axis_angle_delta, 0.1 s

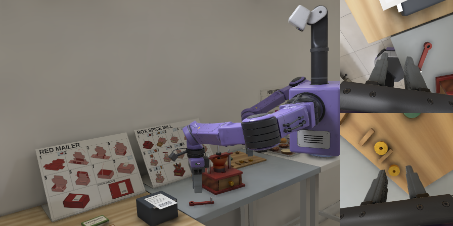R 450 -303 58, 1 -1 -100, 52 -85 1, 38. L 414 378 113, 0 0 -100, 60 -80 0, 34. Base. Camera -137 1360 568, 55 -82 -15, -84 -54 -7

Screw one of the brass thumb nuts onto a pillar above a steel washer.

right position: -0.2 0.0 -0.4; rotation: 0.20 0.79 -0.58 0.4
left position: 0.0 0.0 0.0
base: 0.0 0.0 0.0
